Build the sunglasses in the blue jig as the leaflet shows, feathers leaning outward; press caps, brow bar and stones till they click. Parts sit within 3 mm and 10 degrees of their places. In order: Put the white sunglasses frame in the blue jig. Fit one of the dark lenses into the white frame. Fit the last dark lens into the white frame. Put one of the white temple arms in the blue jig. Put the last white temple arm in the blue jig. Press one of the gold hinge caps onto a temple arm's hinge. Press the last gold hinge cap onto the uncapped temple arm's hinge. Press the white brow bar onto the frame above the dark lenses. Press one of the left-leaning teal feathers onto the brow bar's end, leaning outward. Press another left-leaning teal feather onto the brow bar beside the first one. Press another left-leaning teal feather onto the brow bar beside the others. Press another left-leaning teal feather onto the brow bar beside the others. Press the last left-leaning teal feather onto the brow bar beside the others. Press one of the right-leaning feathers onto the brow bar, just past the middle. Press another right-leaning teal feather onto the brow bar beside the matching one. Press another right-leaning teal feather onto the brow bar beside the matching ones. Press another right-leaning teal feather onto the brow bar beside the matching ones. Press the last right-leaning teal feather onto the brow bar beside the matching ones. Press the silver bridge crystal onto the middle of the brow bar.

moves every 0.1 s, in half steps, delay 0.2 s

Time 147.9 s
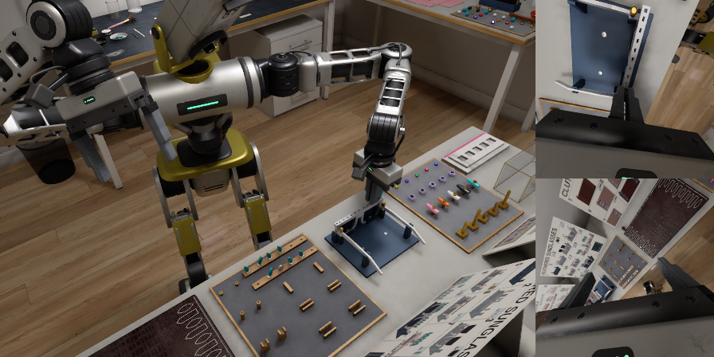C541 R444590366531590468406534506110e369583391 L554676430500600500444500583004e575617499

L498518501
hold
hold
L500510500501500502510
L498502501
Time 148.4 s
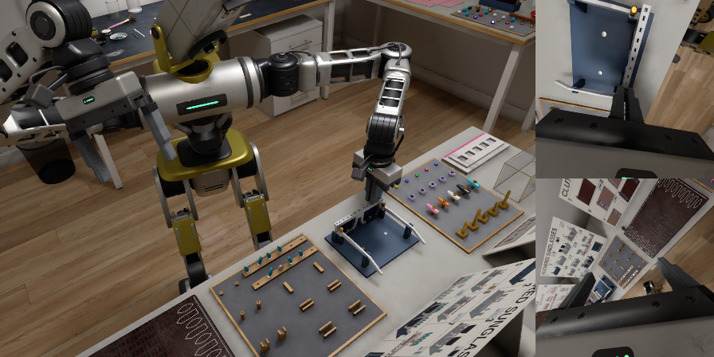C541 R444590367531590468406534506110e369583391 L554676430501600500444500583004e575617499

L500500500
hold
L500498500
hold
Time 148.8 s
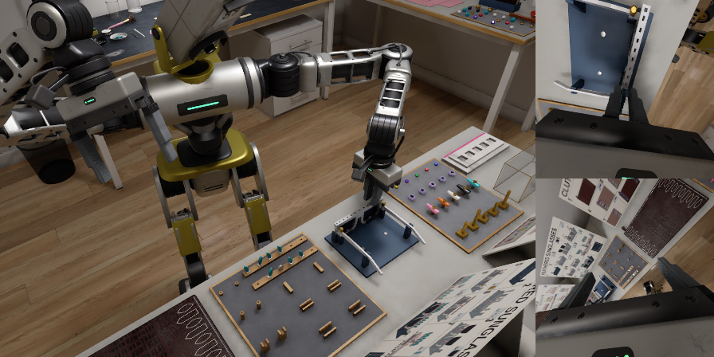C541 R444590366530590468406534506110e369583391 L554676430500600501444499583014e575617499

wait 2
L500480500
L499460498
L495452497
L488452495
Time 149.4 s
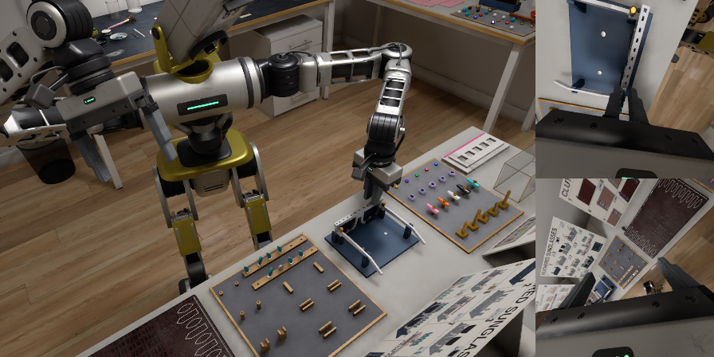C541 R444590366530590468406534506110e369583391 L554673430500600500444500583014e575616499

L477460489
Re498500501 L464472484e504486468
L450486477
L437494468
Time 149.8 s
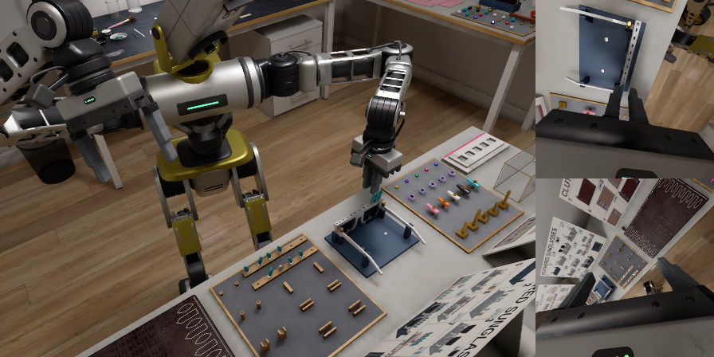C541 R444590366530590468406534506110e369583391 L550664428500600500444500583014e576614494

L416500459
L401500451498500501503
L393500448e479484385
L390502448e467480380
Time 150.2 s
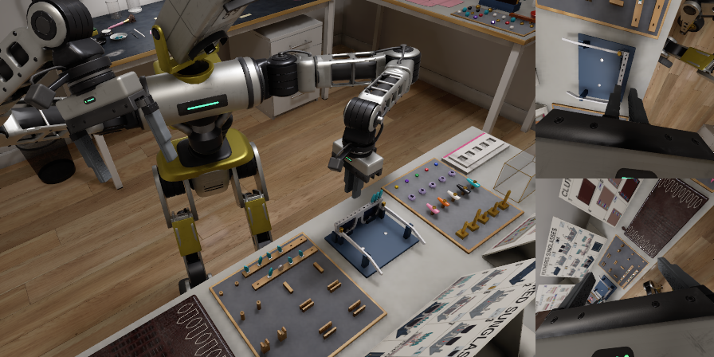C541 R444590366530590468406534506110e369583391 L534662421500600500444500583015e575612476

L390500448500498500500
L390500448
L396500448
L402500453498500501503
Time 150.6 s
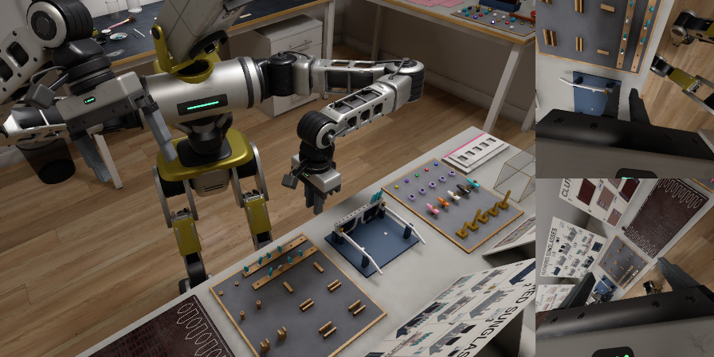C541 R444590366530590468406534506110e369583391 L510662409500600500443500582017e565609450

L419502462e439492431
L437506468
L453514474
L463526482
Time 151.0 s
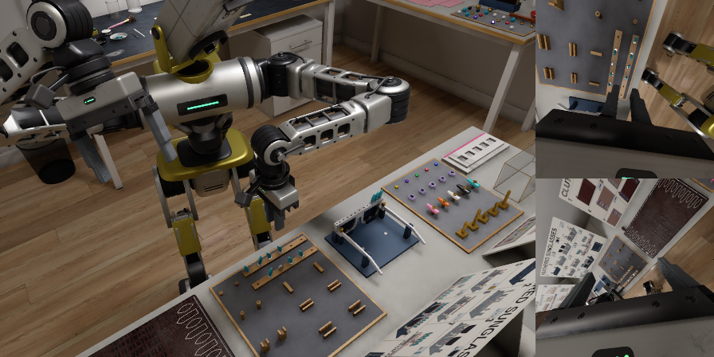C541 R444590366530590468406534506110e369583391 L490663400500600500443500582020e552607433

L475538487
L485548492
L492558497
L497564500
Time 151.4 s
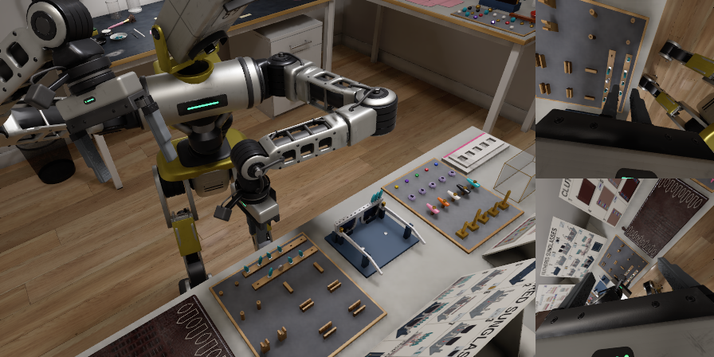C541 R444590366530590468406534506110e369583391 L483669396500600500443500582020e547612428

L500552500
L500536500e499510498
L500518500e500500500
Le500500500
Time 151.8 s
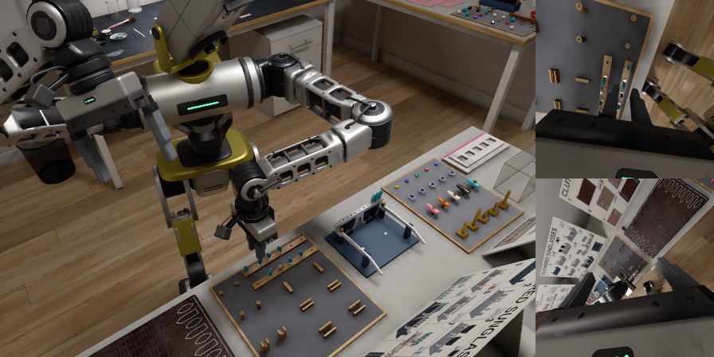C541 R444590366530590468406534506110e369583391 L482681396500600500443500582020e546617428

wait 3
L500500500
hold
hold
L500516500500500500497
L500530500500500500494
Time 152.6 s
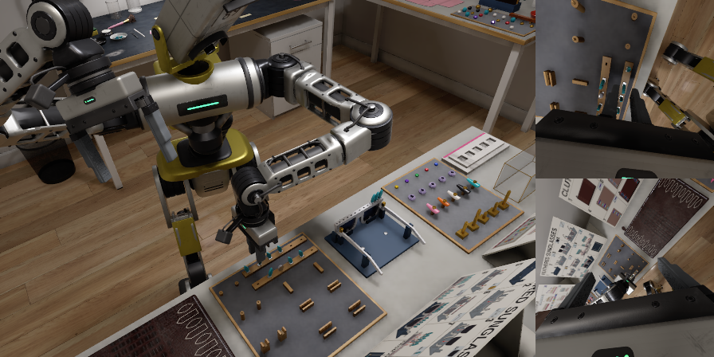C541 R444590366530590468406534506110e369583391 L482683396500600500443500582020e546617428

L500530500
L500524500
L500514500
hold
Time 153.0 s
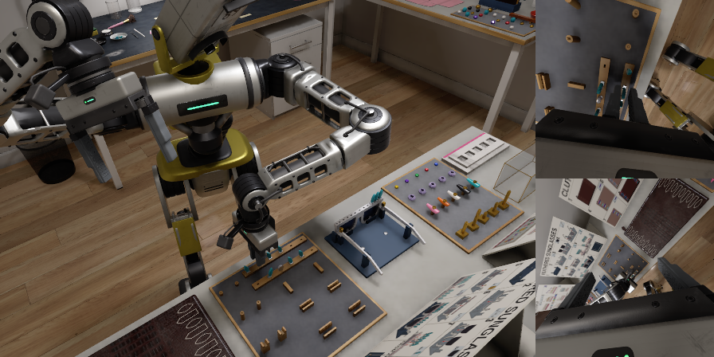C541 R444590366530590468406534506110e369583391 L482688396500600500443500582014e546621428

hold
L500500500500500500486
hold
hold
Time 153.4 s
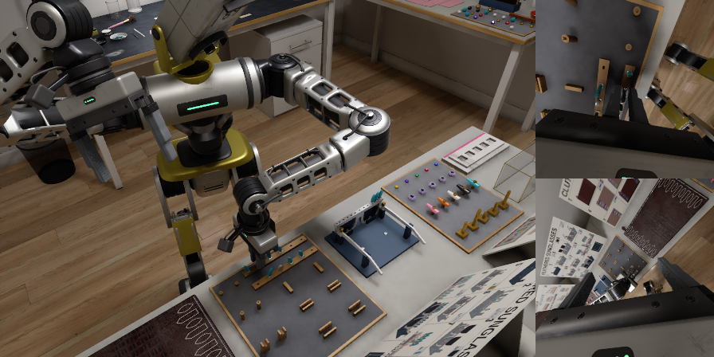C541 R444590366530590468406534506110e369583391 L482689396500600500443500582011e546621428

hold
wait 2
L500482500
L501462502
L504448502
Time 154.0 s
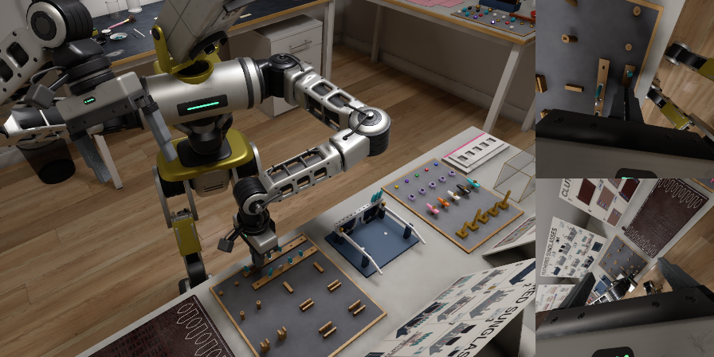C541 R444590366530590468406534506110e369583391 L482688396500600500443500582004e546620428

L507444502
L511446506
L515452508
L521456508
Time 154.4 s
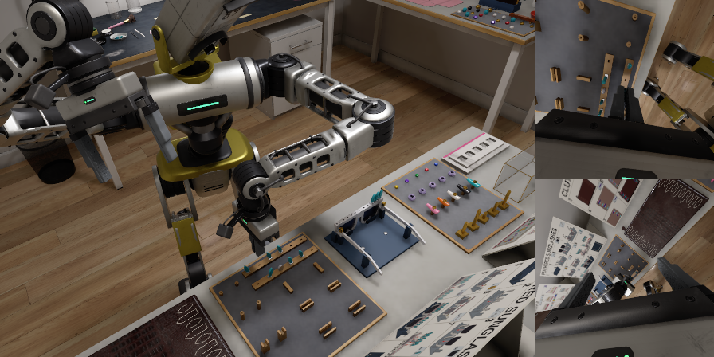C541 R444590366531590468406534506110e369583391 L483676396500600500443500582004e548615429

L526460512
L529466515e524474524
L533472516e528478529
L537476518
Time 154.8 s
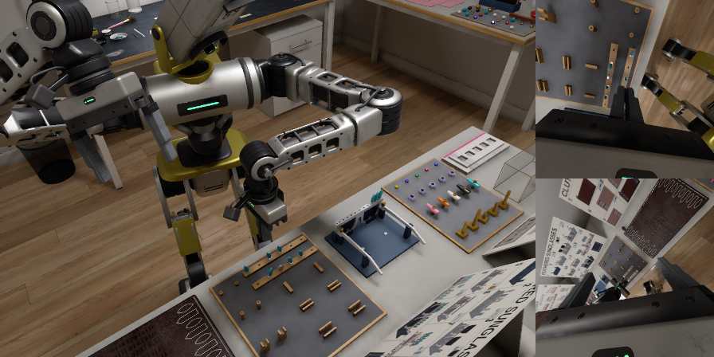C541 R444590366531590468406534506110e369583391 L489667399500600500443500582004e552610434

L543482521
L548486522
L554490525
L563496530
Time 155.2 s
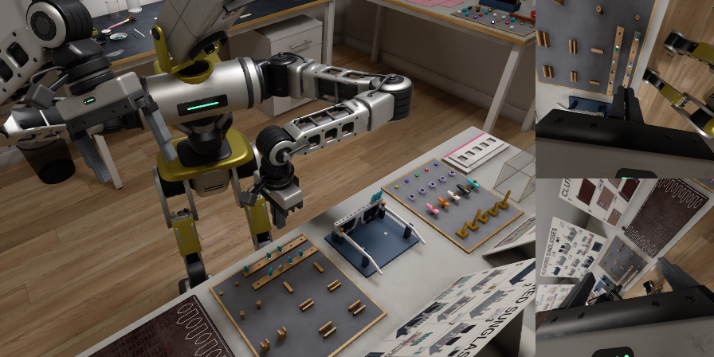C541 R444590366531590468406534506110e369583391 L498663403500600500443500582004e560608442

L574500536
L591500543
L605500549
L611500554502502499500e538506621
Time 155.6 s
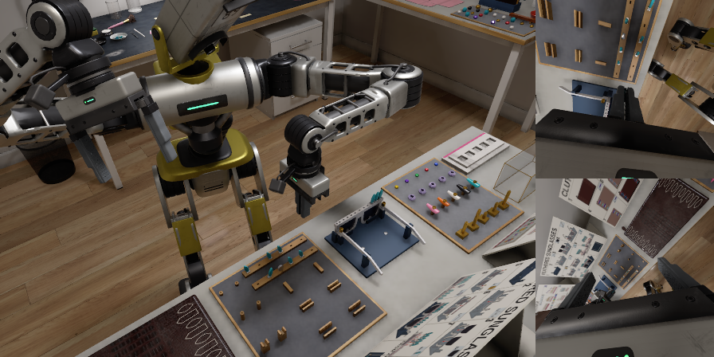C541 R444590366531590468406534506110e369583391 L515662411500600500443500582004e570610458

L610500552
L600500548
L591502543
L572506533
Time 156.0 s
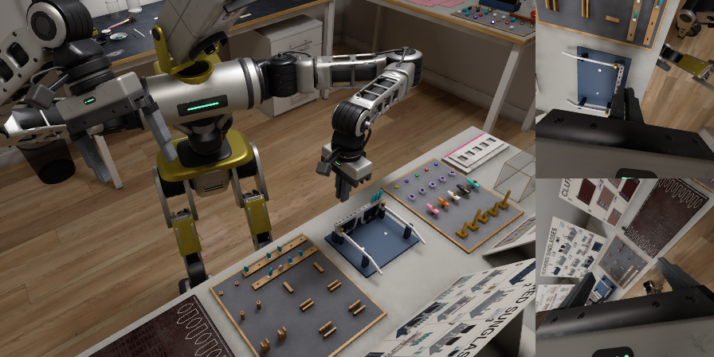C541 R444590366531590468406534506110e369583391 L538662422500600500444500583004e576612484

L550514523
L527530513
L514544507
L507542502
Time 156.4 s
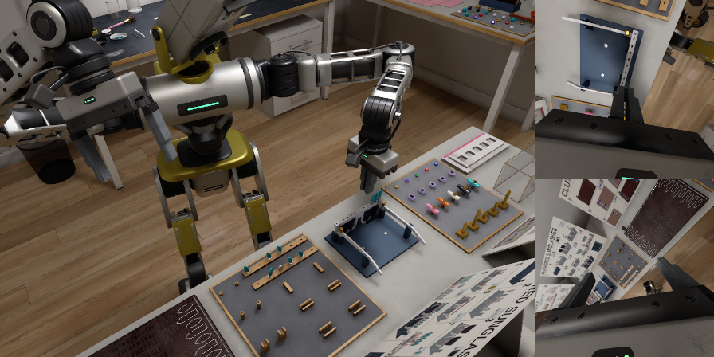C541 R444590366531590468406534506110e369583391 L550666428500600500444500583004e575615495

L503534500
L500518500500500500500
hold
L499500498
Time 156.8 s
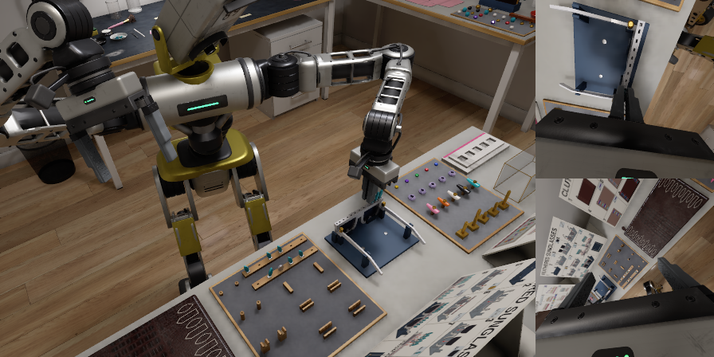C541 R444590366530590468406534506110e369583391 L551673428500600501444500583004e575616496

hold
L500500500
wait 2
L500502500
L500506500
L500508500
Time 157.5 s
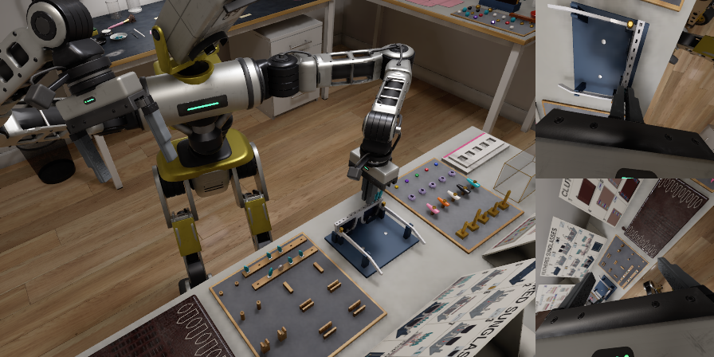C541 R444590366530590468406534506110e369583391 L551673428500600500444500583004e575616496

L500508500
L500510500
L501510502
L500510500
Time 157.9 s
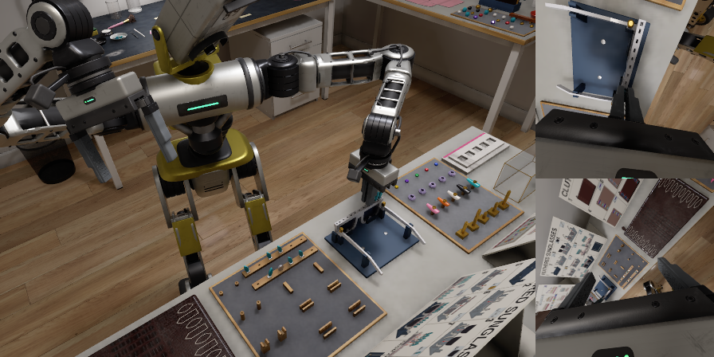C541 R444590366530590468406534506110e369583391 L551675428500600500444500583004e575616496

L500512500
L500516500
L501520502
hold
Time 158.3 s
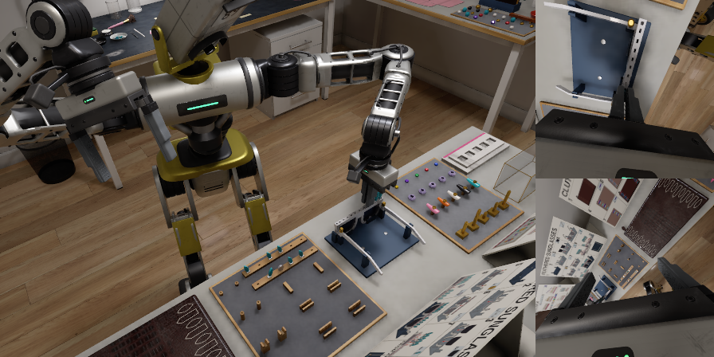C541 R444590366531590468406534506110e369583391 L551676428501600500444500583004e575617496

L498520501
hold
hold
L498510501501500502510
L498502501
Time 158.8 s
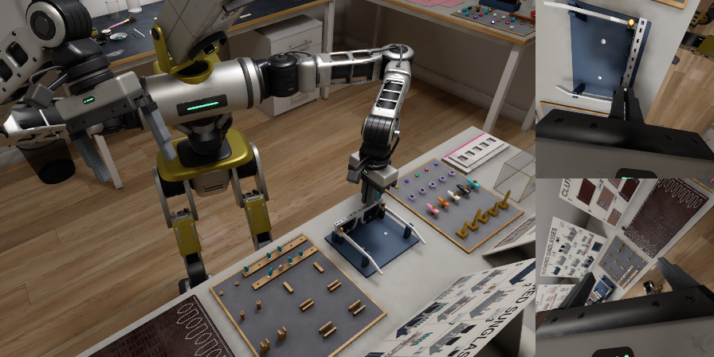C541 R444590367531590468406534506110e369583391 L551676428501600500444500583004e575617496

hold
L500494500
hold
hold
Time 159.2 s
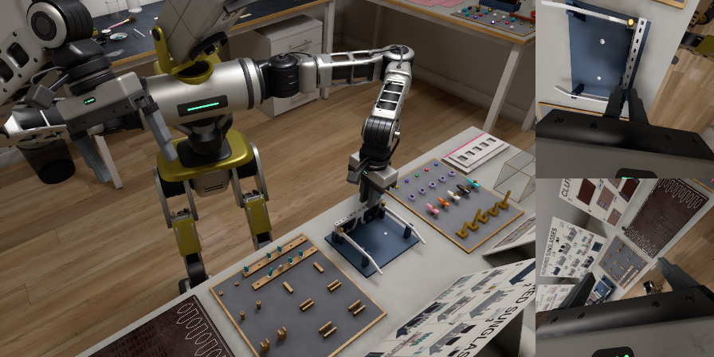C541 R444590366530590468406534506110e369583391 L551676428500600501444500583014e575617496

hold
hold
L500480500
L499458498
L493448495
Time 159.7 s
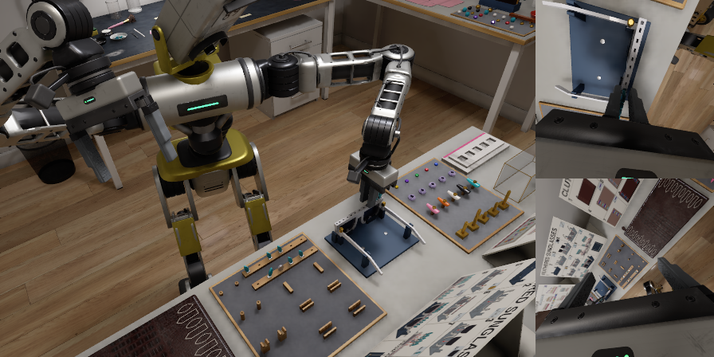C541 R444590366530590468406534506110e369583391 L551674428500600501443500582014e575616496

L486452491
L476462484
L463474476e501482459
L446488465
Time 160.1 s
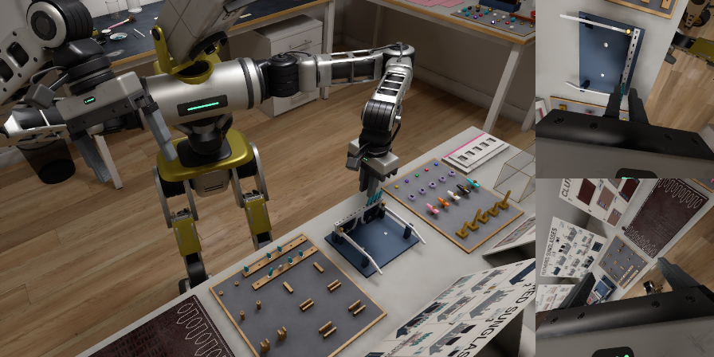C541 R444590366530590468406534506110e369583391 L548664426500600500443500583014e576615493

L429496453500500500503
L412502442
L398500432
L393500429e464482377
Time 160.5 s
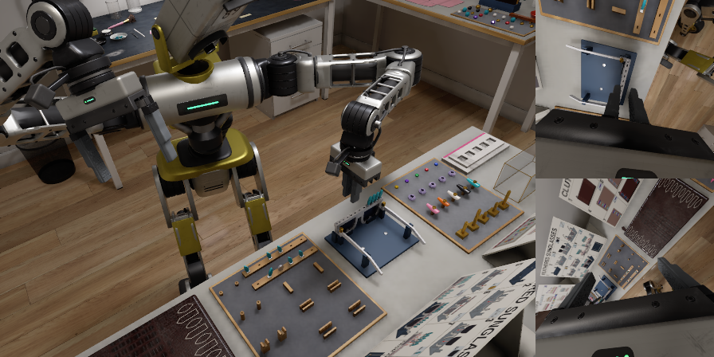C541 R444590366530590468406534506110e369583391 L533662416501600501444500583017e575611475

L393500429
L395500429498498501500
L398500432
L412502442498500501503
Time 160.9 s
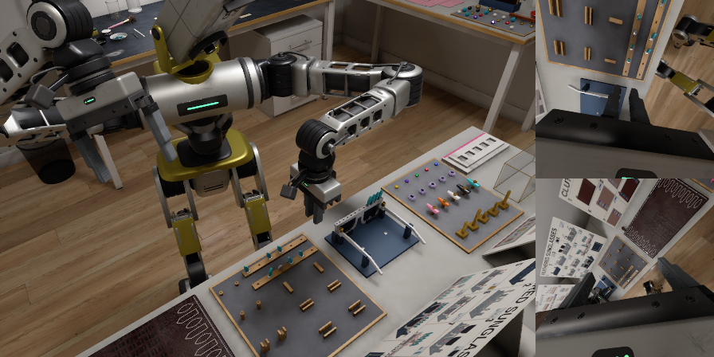C541 R444590366530590468406534506110e369583391 L509662401500600501443499582017e564609448

L429504453e442492437
L447512464e456498456
L459520472
L472534480
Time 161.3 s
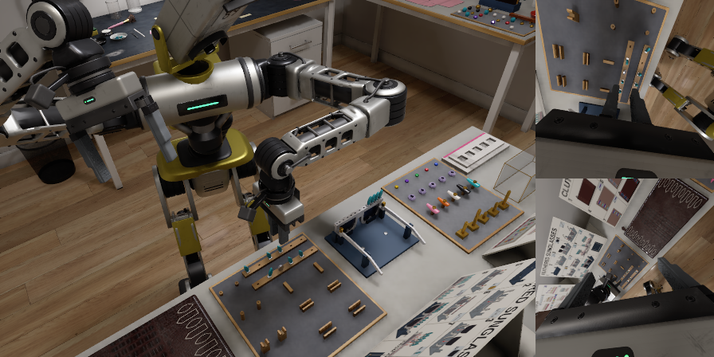C541 R444590366530590468406534506110e369583391 L493663390500600501443500582020e551608433

L482546486
L491560492
L496568498
L500558500
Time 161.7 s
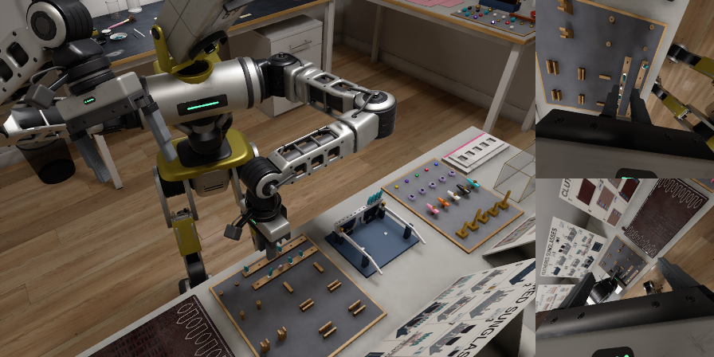C541 R444590366530590468406534506110e369583391 L488673387500600501443500582020e547613429

L501540502
L500520500
hold
hold
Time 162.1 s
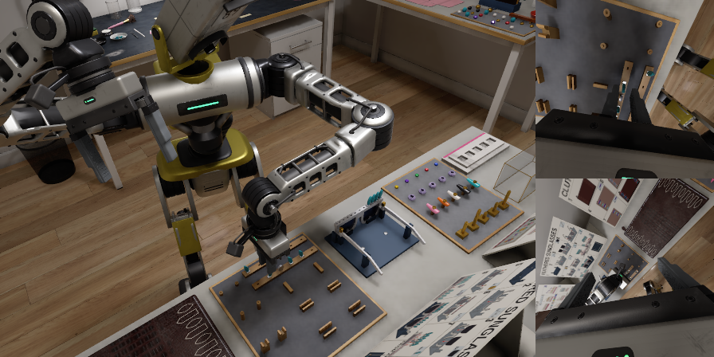C541 R444590366530590468406534506110e369583391 L488683387500600500443500582020e547618428

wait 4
L503514500500500500497
L503528500499500498494
L500532500e495510497
L499524498e495508497
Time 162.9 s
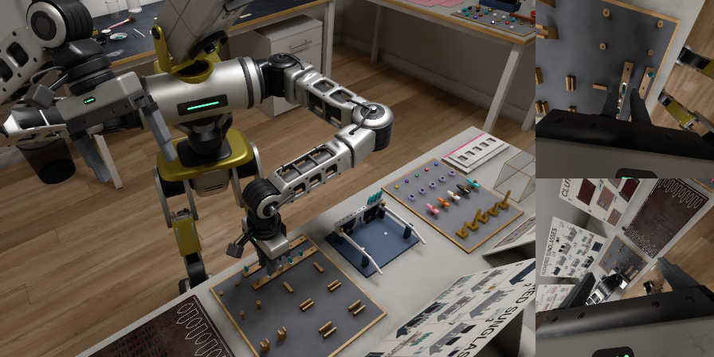C541 R444590366530590468406534506110e369583391 L488685387500600500443500582014e547620428

L500514500e500504500
hold
hold
L500498500500500500486
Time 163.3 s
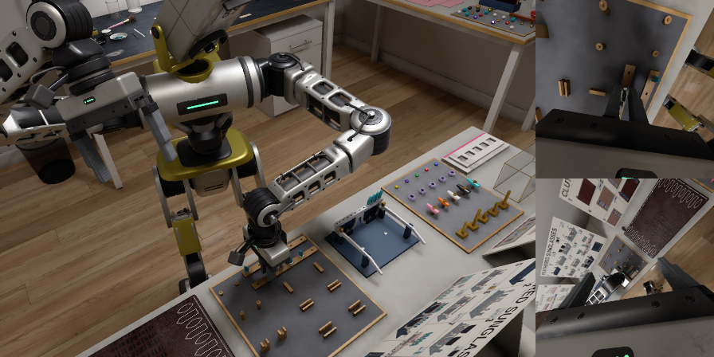C541 R444591366530590468406534506110e369583391 L488689387500600500443501582014e546621428

L500500500
hold
hold
hold
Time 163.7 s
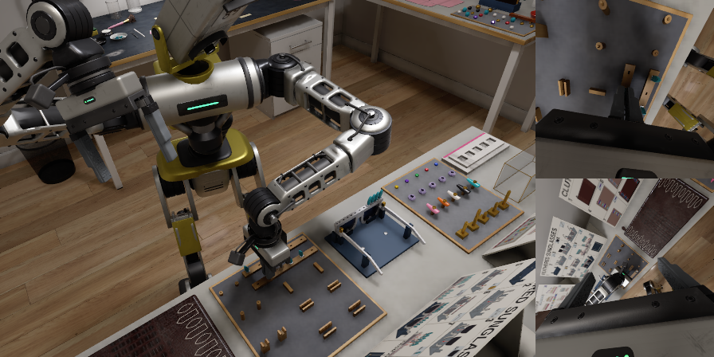C541 R444590366530590468406534506110e369583391 L488689387500600500443501582004e546621428

hold
L500480500
L500458500
L504446502
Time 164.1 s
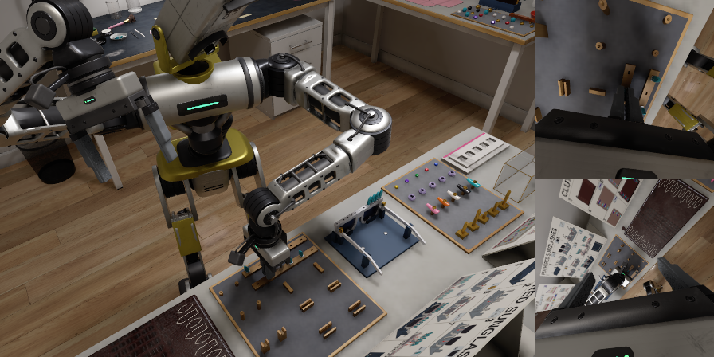C541 R444590366530590468406534506110e369583391 L488688387500600500443500582004e546620428

L507444505
L512444508
L516450512
L522456513
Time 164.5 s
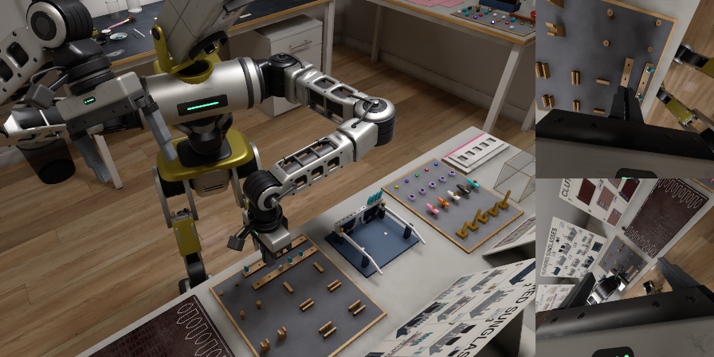C541 R444590366530590468406534506110e369583391 L490675388500600499443501582004e549614430

L526460514
L531466520e527478527
L534472523e531482532
L539478527e530488535
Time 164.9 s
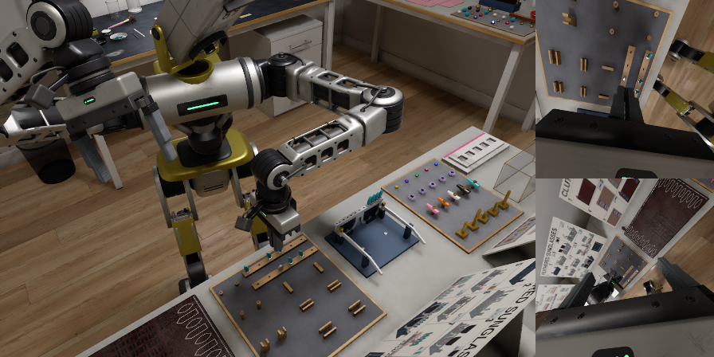C541 R444590366531590468406534506110e369583391 L495667392500600499443501582004e554610435

L544484528e531490539
L550490533
L557492538
L573496547
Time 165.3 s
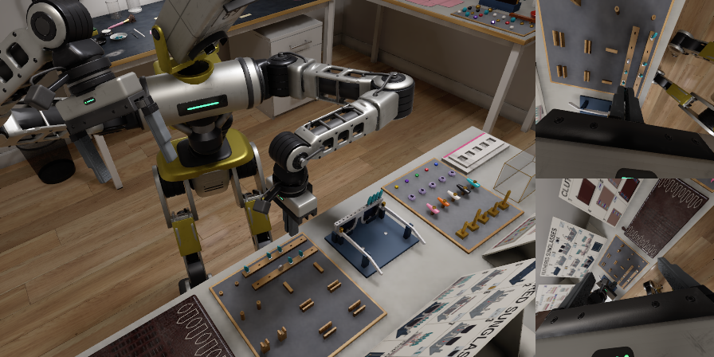C541 R444590366530590468406534506110e369583391 L505663398500600499443501582004e561608444

L587500557503500500500
L599500565
L606500569
L602500568500502500500
